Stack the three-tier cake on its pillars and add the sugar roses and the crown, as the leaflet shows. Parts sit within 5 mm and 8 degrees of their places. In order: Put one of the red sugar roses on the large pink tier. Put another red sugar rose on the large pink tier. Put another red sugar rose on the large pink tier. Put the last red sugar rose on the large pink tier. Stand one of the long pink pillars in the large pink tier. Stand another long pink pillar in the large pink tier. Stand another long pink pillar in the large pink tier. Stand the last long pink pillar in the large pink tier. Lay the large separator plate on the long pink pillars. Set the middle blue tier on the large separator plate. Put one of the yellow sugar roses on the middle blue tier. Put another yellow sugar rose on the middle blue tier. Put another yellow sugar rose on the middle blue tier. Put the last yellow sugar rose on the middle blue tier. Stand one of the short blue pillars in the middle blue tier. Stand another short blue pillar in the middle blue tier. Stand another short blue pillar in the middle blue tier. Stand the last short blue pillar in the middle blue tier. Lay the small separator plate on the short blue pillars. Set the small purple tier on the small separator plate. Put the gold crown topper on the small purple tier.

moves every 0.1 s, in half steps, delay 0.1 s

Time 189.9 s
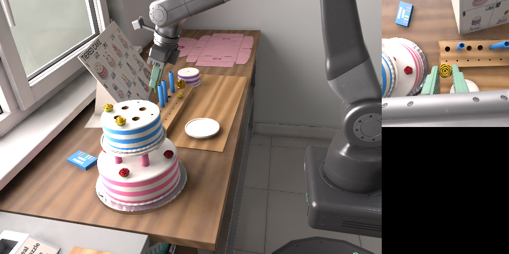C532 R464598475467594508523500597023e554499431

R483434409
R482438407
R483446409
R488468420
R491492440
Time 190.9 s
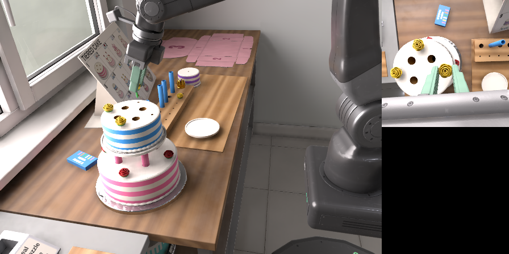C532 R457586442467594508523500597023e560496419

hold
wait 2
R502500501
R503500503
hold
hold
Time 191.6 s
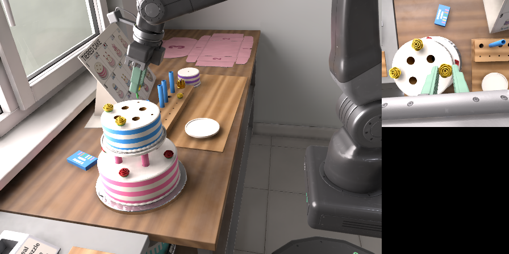C532 R457586442467594508523500597023e560496419

hold
R500504500
R500510500
R502516499
R502520499
R502528499
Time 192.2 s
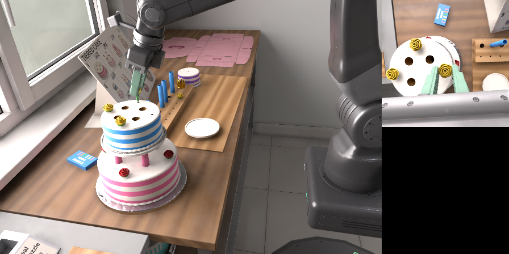C532 R457589442467594508523500597023e559497419

R502530499
R502518499
R502506499
hold
hold
R502498501502500499507
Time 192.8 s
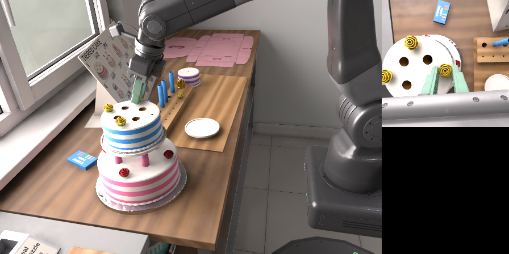C532 R457594442467594508523500597023e557497419

hold
hold
hold
hold
hold
R502478499
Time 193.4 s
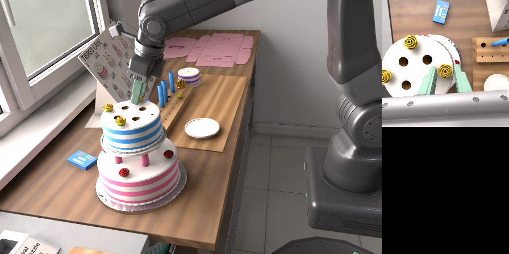C532 R457594442467594508523499597030e557497419

R502458501
R505450511
R508456529
R514478558
R522504583
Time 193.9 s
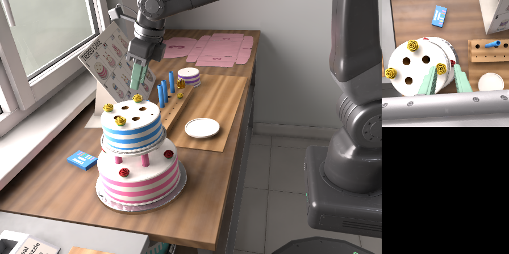C532 R458584447467594508523499597030e561496420

R523524595
R524532597
R524536597
R523536597
R525540597
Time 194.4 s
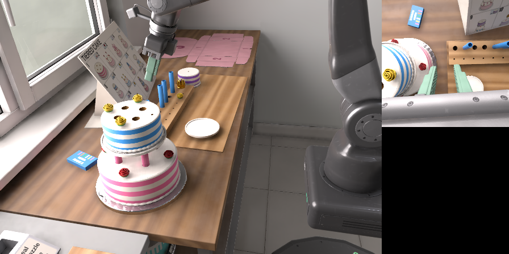C532 R464592472467594508523500597030e558497428

R525540595
R524540593
R522540593
R522542593
R522544593
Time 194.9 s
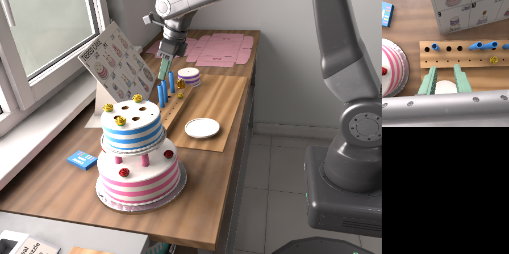C532 R470604501467594508523500597030e551503443

R524546591
R524546591
R523548589
R523552587
R519560580
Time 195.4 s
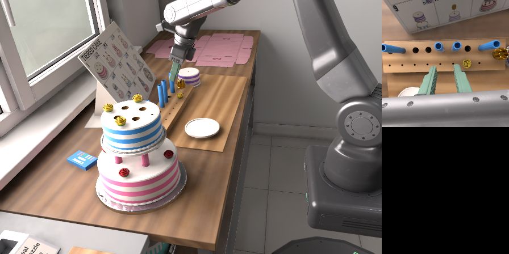C532 R476616523467594508523500597030e545510456

R517564568
R512558542
R507546517
R502526501
hold
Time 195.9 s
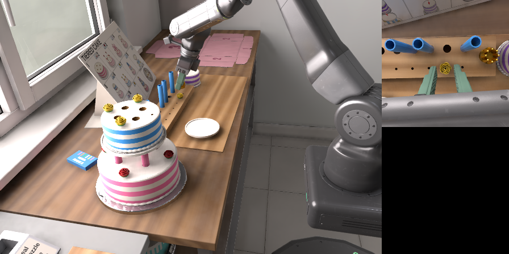C532 R478632536467594508523500597030e540521470

hold
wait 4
R499496496
hold
hold
hold
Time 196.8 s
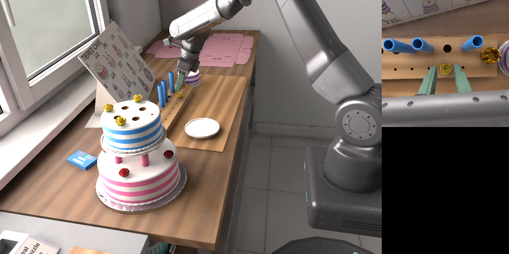C532 R478632536467594508523499597030e540521469

R503514497
R503528497
R501534498
R501532498
R501524498
R502514499
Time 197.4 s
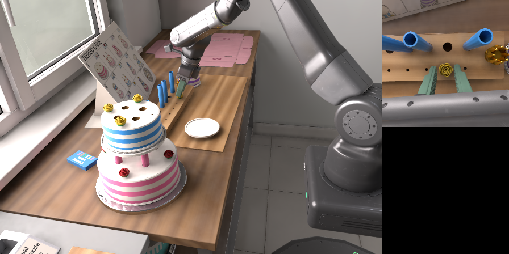C532 R478639536467594508523500597030e538524471

hold
R501500498
hold
hold
R501498498498500501491
hold
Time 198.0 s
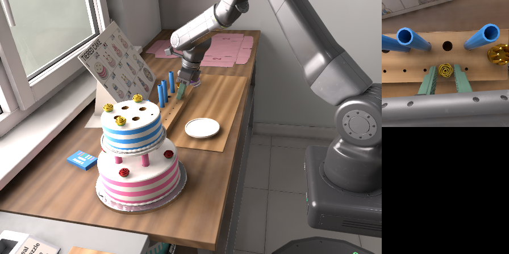C532 R478641536467594508523499597030e537525472

hold
hold
hold
hold
R502476499501500502497
R501452498
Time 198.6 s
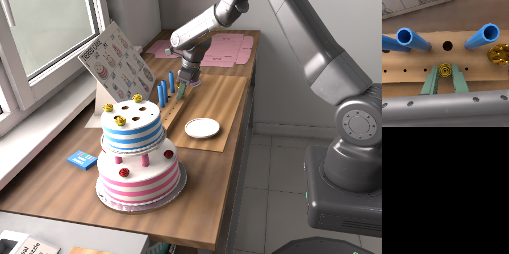C532 R478639536466594507523501597023e538524472

R501430487
R497420474
R495420447
R494428421
R492436405
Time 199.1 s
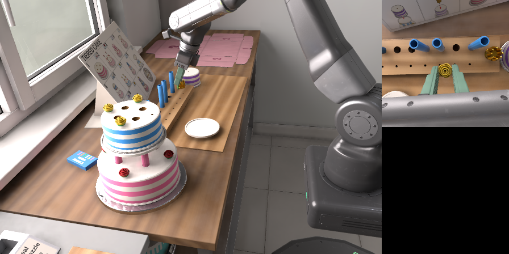C532 R478620525466594508523500597023e545512460

R490442399
R492446398
R492448398
R491450396
R491450396
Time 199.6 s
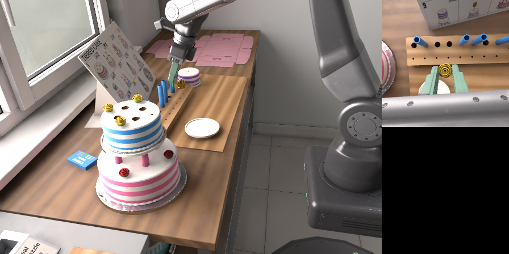C532 R475607501466594508523500597023e552503445

R491450396
R491452396
R491454396
R491454396
R491454396
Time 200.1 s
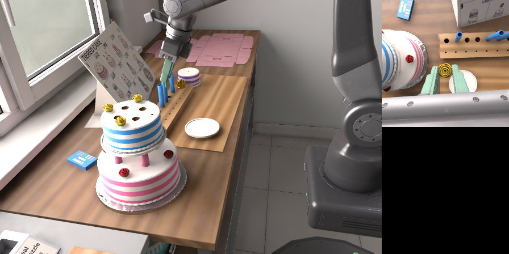C532 R472594473466594508523500597023e562496429

R493456394
R491458394
R491460394
R491462394
R491468396
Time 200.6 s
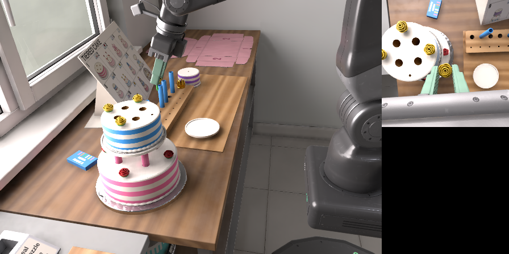C532 R469582442466594508523500597023e573493419

R492482407
R493502425
R496524455
R499538482
R501528496
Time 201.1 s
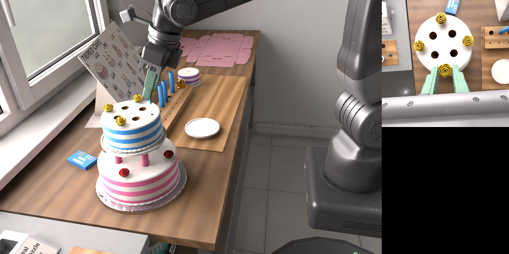C532 R468584425466594508523500597023e572493415

hold
hold
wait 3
R501500504
hold
hold
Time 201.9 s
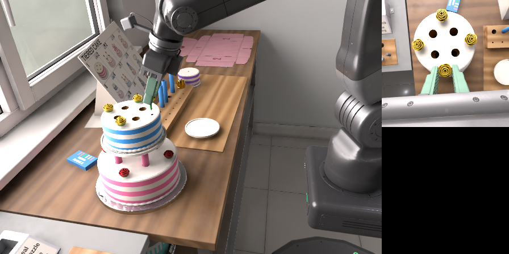C532 R468586426466594508523500597023e572493415

hold
R502506499
R502512499499500498500
R502518499
R502522501
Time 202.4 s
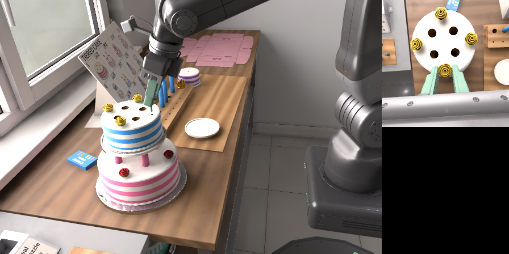C532 R468588425467594507523501597023e570494415

R502528501
R502530501
R502518499
R502506499
hold
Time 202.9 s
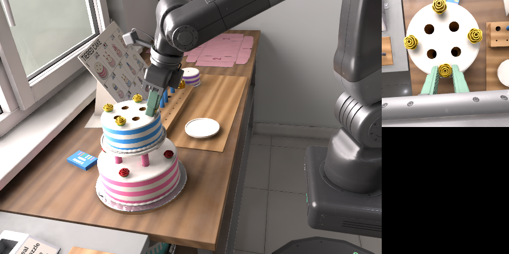C532 R468594425467594507523500597023e568494415

hold
R502500501500500500506
hold
hold
R500498500
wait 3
